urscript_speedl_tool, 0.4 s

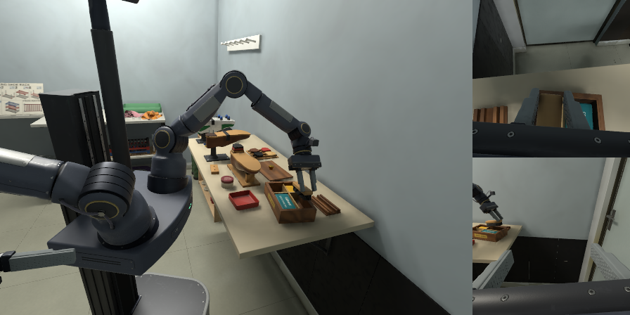R -220 267 201, 95 7 30, 31 -16 -94, 110. L 280 411 731, 9 75 -66, -99 0 -14, 34. Base. Camera 1358, 2 38 92, 100 -5 0

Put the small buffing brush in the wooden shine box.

speedl(in_tool([0.000, 0.000, 0.000, 0.00, 0.00, 0.00]), a=5) # right
rq_move(0) # right
speedl(in_tool([-0.046, 0.002, 0.062, 0.00, -0.01, 0.00]), a=5) # left
rq_move(207) # left
set_base([0.000, 0.000, 0.000])
